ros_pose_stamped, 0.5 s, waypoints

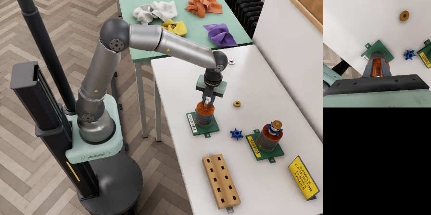R 524 -69 124, 0 0 -100, 80 -60 0, 22. Base. Camera 176 -701 976, 14 60 -79, 97 -23 0
pose: {position: {x: 0.5239, y: -0.0687, z: 0.1242}, orientation: {x: -0.895, y: -0.446, z: 0.000, w: 0.001}}
gripper: {position: 0.0221}
base: {forward: 0.0000, left: 0.0000, turn_left: 0.000}

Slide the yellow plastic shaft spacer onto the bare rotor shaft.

pose: {position: {x: 0.5286, y: -0.0607, z: 0.1497}, orientation: {x: -0.895, y: -0.446, z: -0.006, w: 0.002}}
base: {forward: 0.0000, left: 0.0001, turn_left: 0.000}
